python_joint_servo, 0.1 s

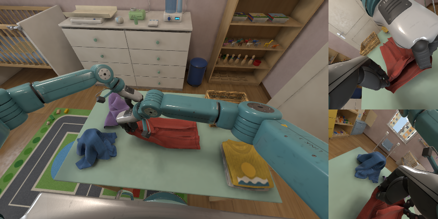R joints 71 0 -89 83 63 -47 2, 390 182 888, 1 8 -100, 14 99 8, 0, tips 14 33 124, 21 45 124, 4 45 124. L joints 73 44 -80 85 97 -58 -48, 507 181 887, 0 8 -100, -17 98 8, 0, tips 16 -41 125, 21 -55 125, 4 -51 126. Torso joints 326. Base. Camera 136 7 1374, 61 5 -79, 9 -100 0
right.servo_j([1.231, -0.001, -1.545, 1.455, 1.100, -0.819, 0.038])
right.gripper.move(0.000)
right.move_thumb(0.014, 0.033, 0.124)
right.move_index(0.021, 0.045, 0.124)
right.move_middle(0.004, 0.045, 0.124)
left.servo_j([1.270, 0.769, -1.392, 1.490, 1.693, -1.010, -0.836])
left.gripper.move(0.000)
left.move_thumb(0.016, -0.041, 0.125)
left.move_index(0.021, -0.055, 0.125)
left.move_middle(0.004, -0.051, 0.126)
torso.move(0.326)
base.move(0.000, 0.000, 0.000)

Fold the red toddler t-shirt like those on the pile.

right.servo_j([1.252, 0.075, -1.528, 1.558, 1.111, -0.823, 0.062])
right.move_thumb(0.017, 0.049, 0.119)
right.move_index(0.020, 0.036, 0.120)
right.move_middle(0.005, 0.042, 0.122)
left.servo_j([1.316, 0.737, -1.402, 1.522, 1.653, -1.044, -0.742])
left.move_thumb(0.016, -0.058, 0.118)
left.move_index(0.020, -0.045, 0.122)
left.move_middle(0.005, -0.044, 0.122)
